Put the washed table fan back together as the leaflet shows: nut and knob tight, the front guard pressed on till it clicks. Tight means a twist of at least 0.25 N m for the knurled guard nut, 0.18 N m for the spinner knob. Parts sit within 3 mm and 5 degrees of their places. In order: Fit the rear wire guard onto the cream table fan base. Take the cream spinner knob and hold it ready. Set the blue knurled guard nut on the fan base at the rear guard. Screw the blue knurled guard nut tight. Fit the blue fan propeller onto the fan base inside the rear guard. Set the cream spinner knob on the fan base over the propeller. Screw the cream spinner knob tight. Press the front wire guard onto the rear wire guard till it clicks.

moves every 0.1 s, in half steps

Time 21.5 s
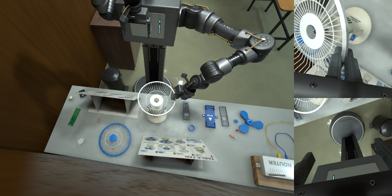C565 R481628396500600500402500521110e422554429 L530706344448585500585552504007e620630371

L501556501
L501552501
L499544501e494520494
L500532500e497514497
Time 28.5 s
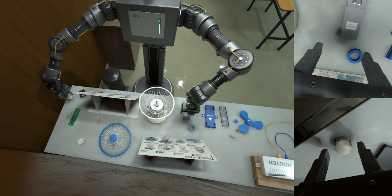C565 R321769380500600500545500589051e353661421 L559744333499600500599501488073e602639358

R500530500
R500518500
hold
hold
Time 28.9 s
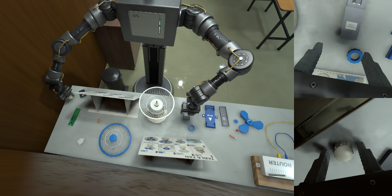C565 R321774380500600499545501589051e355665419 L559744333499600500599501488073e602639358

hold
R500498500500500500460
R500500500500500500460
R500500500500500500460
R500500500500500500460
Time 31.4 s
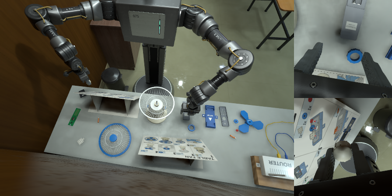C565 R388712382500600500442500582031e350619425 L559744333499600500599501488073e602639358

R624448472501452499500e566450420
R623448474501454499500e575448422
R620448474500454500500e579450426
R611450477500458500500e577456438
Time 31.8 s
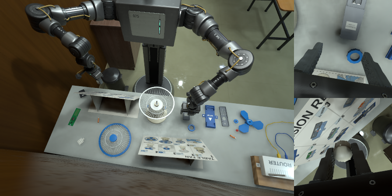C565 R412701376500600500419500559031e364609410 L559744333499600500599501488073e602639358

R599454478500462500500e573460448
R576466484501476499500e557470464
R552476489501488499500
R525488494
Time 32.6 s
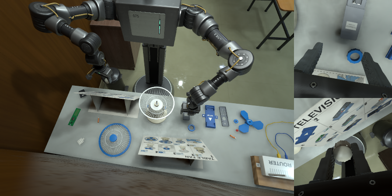C565 R427695373500600500411500546031e377603401 L559744333499600500599501488073e602639358

B499500504
B495500513
B490500528
R504498501 L504500504 B485499543
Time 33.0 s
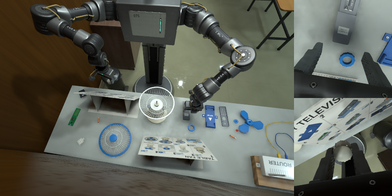C565 R432695371501600500409500541031e380603398 L566745338500600500600500493073e607639364

B482499556
L507500504 B479499564
B476498572
R500500500 L500498503 B474498575
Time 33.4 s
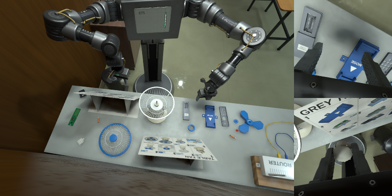C565 R455695369500600500403500523031e397603386 L594745364499600500599501513073e626639394

B474498574
B476498570
B478499565
B481499554
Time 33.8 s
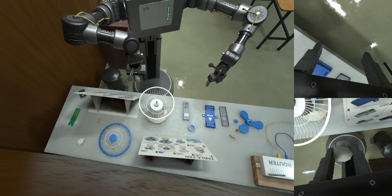C565 R478694373500600500400500503031e419603377 L614744395499600499595501532073e641639433

L497500494 B484499544
R496500499 B490500531
R496500499 L497500497 B495500515
R494502497 L497500494 B503500500
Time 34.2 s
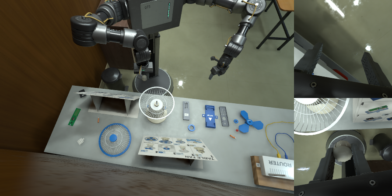C565 R486694376500600500400500496031e429603375 L620744408499600499592501539073e645639451

B515500488
B528499477
R500504492 L500504492 B540499468
B550498460
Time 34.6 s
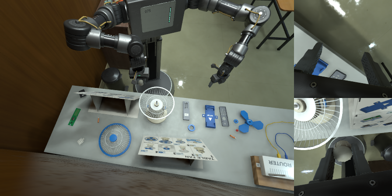C565 R480694365500600500400500503031e424603369 L616744386500600499595501532073e644639432

L499502496 B559498453
B562497449
L497500497 B564497449
B562497449
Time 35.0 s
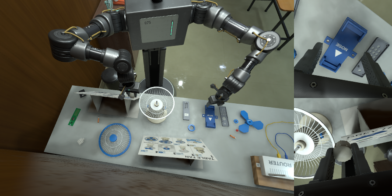C565 R466695343500600500402500518031e412603357 L604745343499600500598501518073e639639386

B558497453
B549498460
B540499469
B527499479
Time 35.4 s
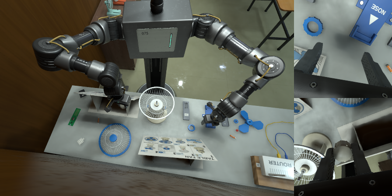C565 R454695328500600501404500529031e401603347 L592745313500600500600500507073e630639350

L503496508 B514499488
R502496507 L503496508
hold
R503496506
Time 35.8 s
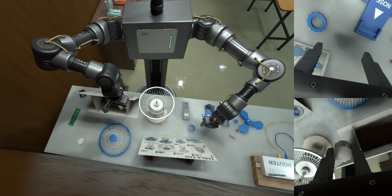C565 R453694327500600500404500530031e399603346 L591744312499600500600501506073e628639344

hold
hold
hold
hold
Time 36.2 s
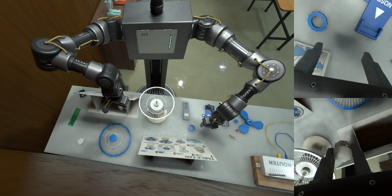C565 R453695327500600500405500530031e399603346 L590745311500600500600500506073e628639344

hold
hold
hold
L484506496 B500500500
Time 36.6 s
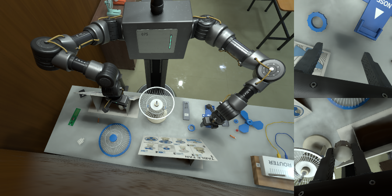C565 R453695327500600500405500530031e399603346 L590745311499600500600501506073e628639344

L466510495
L443518495
L429522493
L425530494
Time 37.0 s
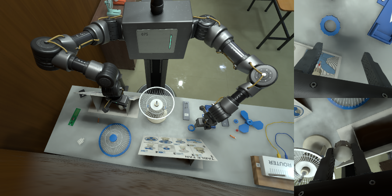C565 R453695327500600500405500530031e399603346 L581748310499600500600501506073e621642339

L431534497
L452534501
L475530500
L492518500
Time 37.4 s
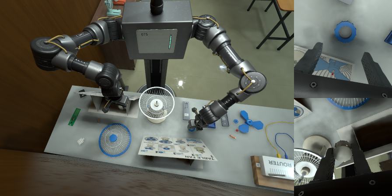C565 R453695327500600500405500530031e399603346 L571754310500600500600500506073e613648335

hold
hold
hold
L500516508501494499500
L502534518501488499500
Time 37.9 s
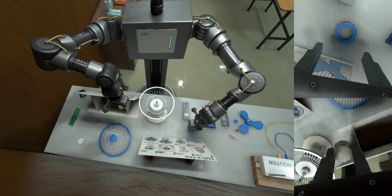C565 R453695327500600500405500530031e399603346 L570756310500600500600500507073e613649335

L503554523500488500500
L503560517499490499500e496536504
L502558510e486536500
L500550503500498500500e486532500
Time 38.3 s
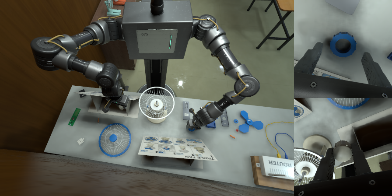C565 R453695327500600500405500530031e399603346 L571767314501600500599499514073e611657335

L500540503
L500530500
L500516500
hold
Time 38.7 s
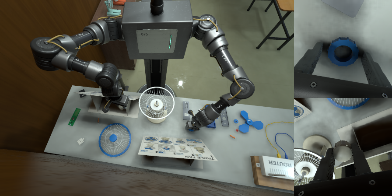C565 R453695327500600500405500530031e399603346 L571774314500600500599500514073e609661336

hold
hold
hold
L500500500500500500460
L500500500500500500460
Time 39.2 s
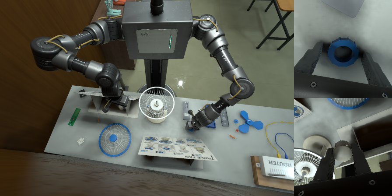C565 R453695327500600500405500530031e399603346 L571774314500600500599500514066e609661336

L500500500500500500460
L500500500500500500460
L500500500500500500490
L500500500500500500490
L500496500500500500490
L500478500
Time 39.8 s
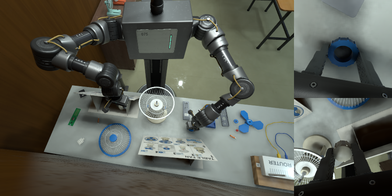C565 R453695327500600500405500530031e399603346 L571774314500600500599500514051e609661336

L499452501500496500500
L497420503500474500500
L492394503500452500500
L480378506500434500500e520428500
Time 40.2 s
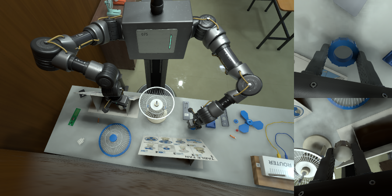C565 R453695327500600500405500530031e399603346 L570759314500600500596500530051e614653336

L469372509500426500500
L452374515501424499500
L438380521503422500500
L424390527503424500500e454422478
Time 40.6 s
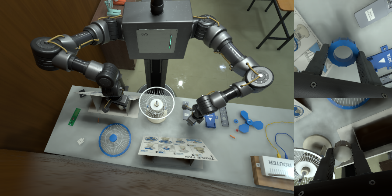C565 R453695327500600500405500530031e399603346 L562735317500600499569501573051e613640335

L414396531501422501500e436400477
L407402538501422499500e419396477
L405412544501422499500e415416482
L395424549503424500500e402420486
